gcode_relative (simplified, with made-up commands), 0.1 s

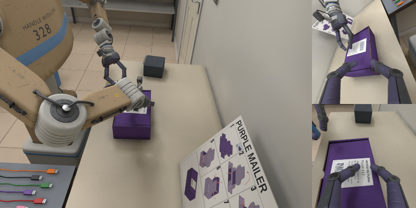R 410 -8 103, 10 70 -71, 99 -13 1, 24, tips 0 -17 145, 0 23 148. L 289 105 125, 40 -75 -53, -84 -7 -54, 29, tips 0 23 146, 0 -23 146. Base. Camera 460 -692 702, 1 75 -66, 100 4 6

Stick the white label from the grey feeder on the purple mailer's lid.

T1 G91 G1 X-9.5 Y-0.2 Z0.1 A-0.1 B-0.5 C0.0 S22.9
T2 G91 G1 X0.8 Y24.8 Z5.8 A-0.9 B5.8 C-1.1 S29.6
